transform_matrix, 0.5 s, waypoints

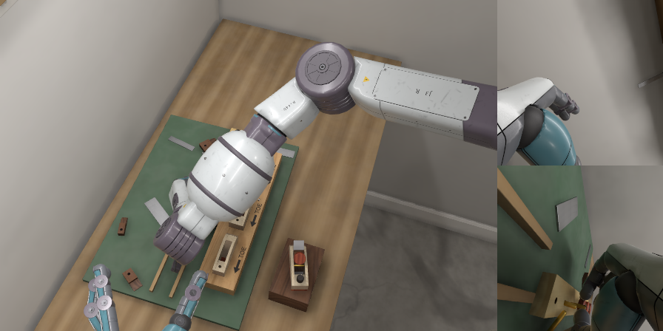R 711 -167 46, -36 -76 -54, 90 -43 0, 6, tips 24 40 133, 26 77 135, 9 54 93. L 610 221 428, 33 -93 17, -94 -34 1, 119, tips 22 14 152, 30 -130 154, 6 -130 154. Base. Camera 369 444 1130, 22 -54 -81, -92 -38 1
right matrix: 0.231 0.904 -0.361 0.711 0.485 -0.428 -0.762 -0.167 -0.843 0.001 -0.537 0.046; gripper: 0.006; thumb: 0.024 0.040 0.133; index: 0.026 0.077 0.135; middle: 0.009 0.054 0.093
left matrix: -0.052 -0.941 0.333 0.610 0.163 -0.337 -0.927 0.221 0.985 0.006 0.171 0.428; gripper: 0.119; thumb: 0.022 0.014 0.152; index: 0.030 -0.130 0.154; middle: 0.006 -0.130 0.154
base: 0.000 0.000 0.000

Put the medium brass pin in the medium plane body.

right matrix: 0.231 0.904 -0.361 0.711 0.485 -0.428 -0.762 -0.167 -0.843 0.002 -0.537 0.046; gripper: 0.000; thumb: 0.024 0.045 0.133; index: 0.027 0.069 0.135; middle: 0.009 0.055 0.092
